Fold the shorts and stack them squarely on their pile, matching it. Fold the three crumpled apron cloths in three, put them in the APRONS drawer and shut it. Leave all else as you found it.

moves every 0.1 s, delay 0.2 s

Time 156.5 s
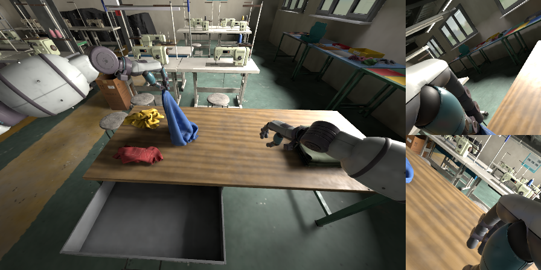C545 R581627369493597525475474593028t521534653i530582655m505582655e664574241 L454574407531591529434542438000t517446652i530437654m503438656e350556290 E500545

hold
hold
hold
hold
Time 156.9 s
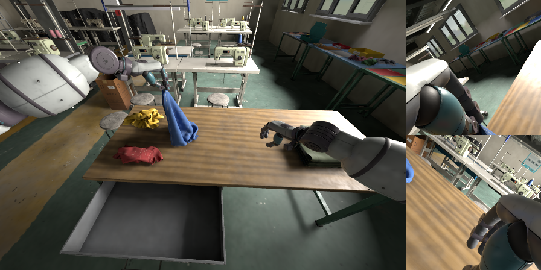C545 R581627369493597525475474593028t521534653i530582655m505582655e664574241 L454574407531591529434542438000t517446652i530437654m503438656e350556290 E500545

hold
hold
hold
hold
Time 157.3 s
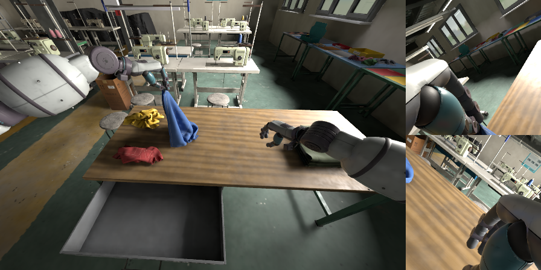C545 R581627369493597525475474593028t521534653i530582655m505582655e664574241 L454574407531591529434542438000t517446652i530437654m503438656e350556290 E500545

hold
hold
hold
hold
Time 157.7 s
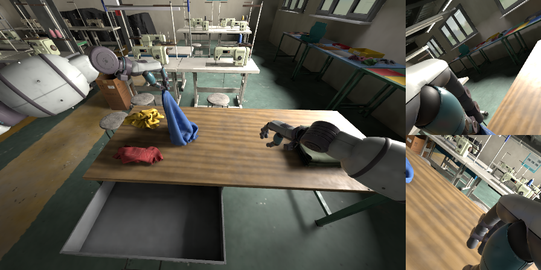C545 R581627369493597525475474593028t521534653i530582655m505582655e664574241 L454574407531591529434542438000t517446652i530437654m503438656e350556290 E500545

hold
hold
hold
R492499498 L499502503
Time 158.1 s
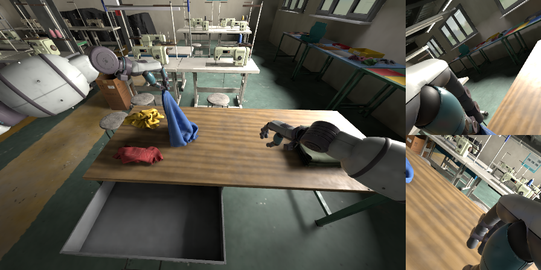C545 R581627369493597525475474593028t521534653i530582655m505582655e664574241 L454574407531591529434542438000t517446652i530437654m503438656e350556290 E500545

R482499495499501500500 L498504506
R472499493498502500500 L496508508
R466498492498502499500 L495510510
R459498491498502499500 L494511512
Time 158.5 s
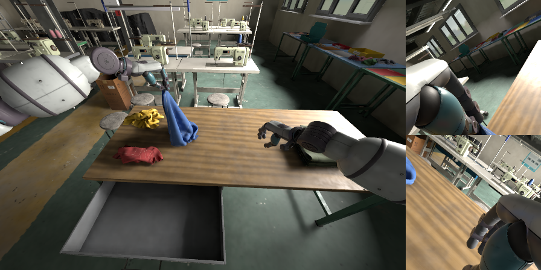C545 R575627367494597524476476594028t521534653i530582655m505582655e662578244 L454576409531591529434542438000t517446652i530437654m503438656e351557291 E500545

R455498491498502499500 L493512513
R453498492497503499500 L493513514501500500500e503503503
R454499493497503499500 L492514514
R453499494497502499500e470529533 L492514514
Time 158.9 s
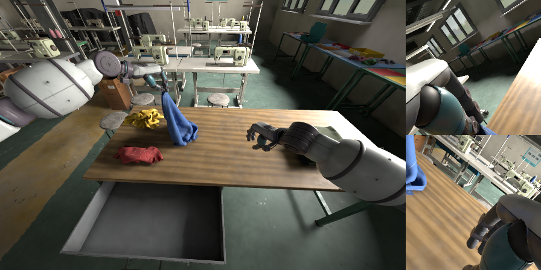C545 R557626364495598521480479596028t521534653i530582655m505582655e654591253 L451581414531591529434542438000t517446652i530437654m503438656e352559293 E500545

R453500496497502499500e468527534 L491516514
R453499499498502499500 L491515514
R453500501498502499500 L491515514
R453501502497501499500 L490516515
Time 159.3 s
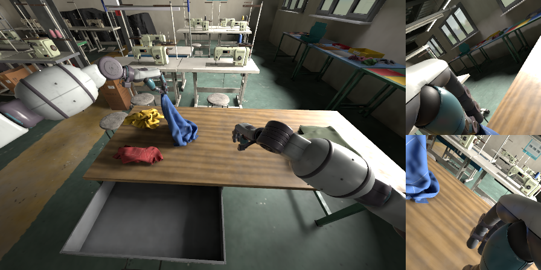C545 R541626362497598517482482597028t521534653i530582655m505582655e644600263 L448586420531591529434542438000t517446652i530437654m503438656e354561294 E500545

R453501502 L489517515
R453502501498501500500e460516531 L489518515
R453502501498501500500 L489518515
R454502501497501499500 L488518515
